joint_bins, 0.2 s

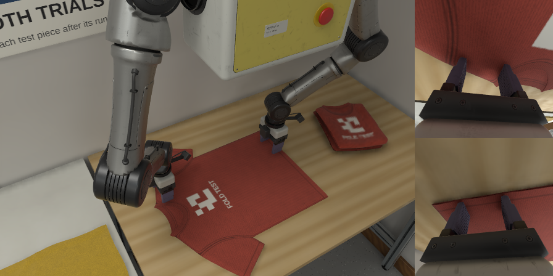R joints 8 38 -81 87 17 -52 -19, 166 -218 16, 0 0 -100, -100 -2 0, 60. L joints -20 23 -34 88 7 -59 -52, 157 212 17, 0 0 -100, -100 -3 0, 60. Torso joints 666. Base. Camera -585 457 998, 63 -35 -70, -48 -88 0

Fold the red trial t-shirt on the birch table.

128 128 128 126 128 129 128 163 129 127 128 125 128 130 128 163 128 128 128 128
